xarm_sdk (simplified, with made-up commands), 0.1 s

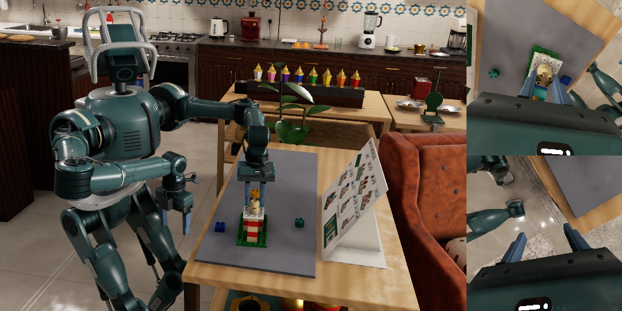R 354 -129 86, 0 0 -100, 100 0 0, 75. L 535 34 161, 1 -1 -100, -83 -55 0, 30. Base. Camera 1086 -1015 811, -48 79 -39, 85 53 3
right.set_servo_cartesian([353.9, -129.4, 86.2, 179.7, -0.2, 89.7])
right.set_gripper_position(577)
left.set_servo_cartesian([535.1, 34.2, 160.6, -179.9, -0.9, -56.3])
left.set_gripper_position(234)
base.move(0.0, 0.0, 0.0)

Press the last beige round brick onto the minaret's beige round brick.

right.set_servo_cartesian([353.9, -129.5, 86.2, 179.7, -0.1, 89.8])
left.set_servo_cartesian([535.1, 36.8, 160.0, -179.9, -0.9, -56.3])
left.set_gripper_position(156)
